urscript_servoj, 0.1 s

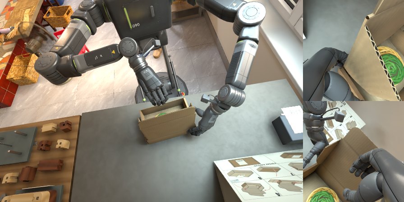R joints 94 34 -90 125 38 -75 78, 471 -19 236, 28 9 -96, 90 33 29, 35, tips 15 22 124, 21 72 125, 4 72 125, -13 73 122, -27 75 109. L joints 86 32 -103 68 124 -49 18, 543 87 81, -52 -48 -70, -85 33 41, 96, tips 15 12 123, 21 -106 124, 4 -106 125, -12 -107 122, -28 -104 102. Torso joints 272. Base. Camera 798 -28 802, -49 -5 -87, 21 96 -17
servoj([1.6320, 0.5869, -1.5656, 2.1748, 0.6582, -1.3137, 1.3546]) # right
rq_move(162) # right
set_thumb([0.015, 0.022, 0.124]) # right
set_index([0.021, 0.072, 0.125]) # right
set_middle([0.004, 0.072, 0.125]) # right
set_ring([-0.013, 0.073, 0.122]) # right
set_little([-0.027, 0.075, 0.109]) # right
servoj([1.4985, 0.5635, -1.8044, 1.1833, 2.1686, -0.8566, 0.3208]) # left
rq_move(0) # left
set_thumb([0.015, 0.012, 0.123]) # left
set_index([0.021, -0.106, 0.124]) # left
set_middle([0.004, -0.106, 0.125]) # left
set_ring([-0.012, -0.107, 0.122]) # left
set_little([-0.028, -0.104, 0.102]) # left
set_torso([0.272])
set_base([0.000, 0.000, 0.0000])

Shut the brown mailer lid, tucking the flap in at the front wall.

servoj([1.6846, 0.4708, -1.5420, 2.1052, 0.6196, -1.4591, 1.4741]) # right
rq_move(201) # right
set_thumb([0.016, 0.038, 0.121]) # right
set_index([0.021, 0.064, 0.124]) # right
set_middle([0.004, 0.068, 0.124]) # right
set_ring([-0.013, 0.070, 0.122]) # right
set_little([-0.027, 0.072, 0.109]) # right
servoj([1.4969, 0.5628, -1.8047, 1.1812, 2.1683, -0.8546, 0.3205]) # left
set_base([0.000, 0.000, -0.0001])
